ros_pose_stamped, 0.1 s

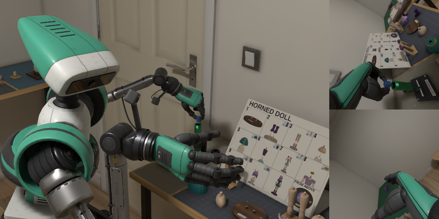R 453 -440 543, 97 24 -3, 24 -97 -5, 96, tips 15 -12 123, 21 106 124, 4 106 125, -13 107 122, -28 104 102. L 481 444 198, 33 32 -89, -84 52 -13, 4, tips 16 -34 124, 16 -62 125, 6 -45 63, -10 -42 56, -22 -41 51. Base. Camera 319 -1278 1003, 2 91 -41, 100 -2 0
right_pose: {position: {x: 0.4530, y: -0.4405, z: 0.5427}, orientation: {x: -0.714, y: -0.070, z: -0.689, w: 0.101}}
right_gripper: {position: 0.0960}
right_thumb: {thumb_x: 0.0150, thumb_y: -0.0120, thumb_z: 0.1231}
right_index: {index_x: 0.0211, index_y: 0.1057, index_z: 0.1242}
right_middle: {middle_x: 0.0039, middle_y: 0.1063, middle_z: 0.1253}
right_ring: {ring_x: -0.0125, ring_y: 0.1067, ring_z: 0.1216}
right_little: {little_x: -0.0281, little_y: 0.1044, little_z: 0.1022}
left_pose: {position: {x: 0.4807, y: 0.4441, z: 0.1981}, orientation: {x: -0.485, y: 0.842, z: 0.058, w: 0.231}}
left_gripper: {position: 0.0044}
left_thumb: {thumb_x: 0.0156, thumb_y: -0.0343, thumb_z: 0.1238}
left_index: {index_x: 0.0158, index_y: -0.0622, index_z: 0.1251}
left_middle: {middle_x: 0.0064, middle_y: -0.0452, middle_z: 0.0626}
left_ring: {ring_x: -0.0103, ring_y: -0.0420, ring_z: 0.0563}
left_little: {little_x: -0.0216, little_y: -0.0411, little_z: 0.0511}
base: {forward: 0.0000, left: 0.0000, turn_left: 0.000}

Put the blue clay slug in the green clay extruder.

right_pose: {position: {x: 0.4529, y: -0.4407, z: 0.5426}, orientation: {x: -0.714, y: -0.070, z: -0.689, w: 0.101}}
left_pose: {position: {x: 0.4804, y: 0.4444, z: 0.1955}, orientation: {x: -0.485, y: 0.841, z: 0.059, w: 0.233}}
left_gripper: {position: 0.0000}
left_thumb: {thumb_x: 0.0162, thumb_y: -0.0439, thumb_z: 0.1208}
left_index: {index_x: 0.0174, index_y: -0.0527, index_z: 0.1220}
left_middle: {middle_x: 0.0063, middle_y: -0.0447, middle_z: 0.0628}
left_ring: {ring_x: -0.0105, ring_y: -0.0422, ring_z: 0.0562}
left_little: {little_x: -0.0211, little_y: -0.0411, little_z: 0.0509}
base: {forward: 0.0000, left: -0.0001, turn_left: 0.000}
